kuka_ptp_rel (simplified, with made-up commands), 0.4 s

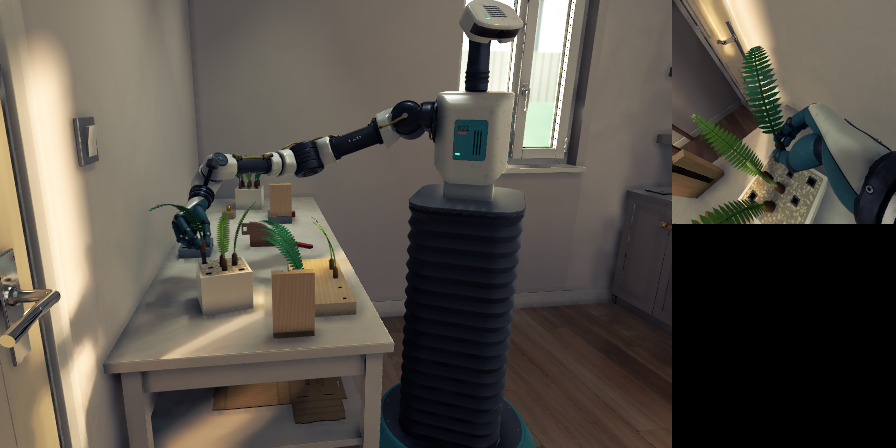R joints 17 66 64 106 -53 9, 498 -588 933, 34 68 -65, 88 -48 -4, 8, tips 16 34 124, 25 56 126, 7 57 125, -10 43 56, -22 42 51. Torso joints 330. Base. Camera 1390 91 1269, -91 -33 -26, -35 94 1

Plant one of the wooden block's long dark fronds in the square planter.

PTP_REL {A1 -0.42, A2 0.06, A3 0.09, A4 0.85, A5 0.47, A6 -0.68}
GRIP(0.0)
SET_middle({middle_x -0.4, middle_y 1.3, middle_z 0.8})
